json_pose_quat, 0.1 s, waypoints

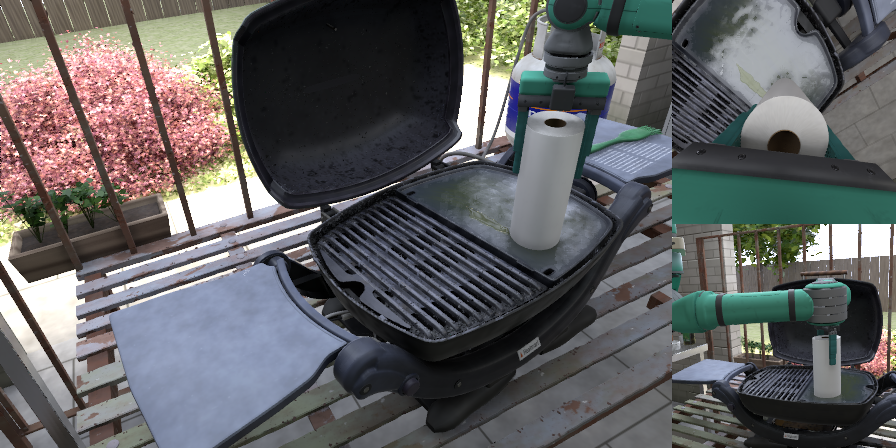R 630 182 375, 0 0 -100, 0 -100 0, 90. Camera -207 254 791, 77 32 -55, 34 -94 -8
{"arm": {"position": [0.630, 0.182, 0.375], "rotation": [0.001, 1.000, 0.000, 0.000], "gripper": 0.090}}

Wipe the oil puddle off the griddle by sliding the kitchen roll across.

{"arm": {"position": [0.621, 0.194, 0.373], "rotation": [0.000, 1.000, 0.000, 0.000], "gripper": 0.081}}
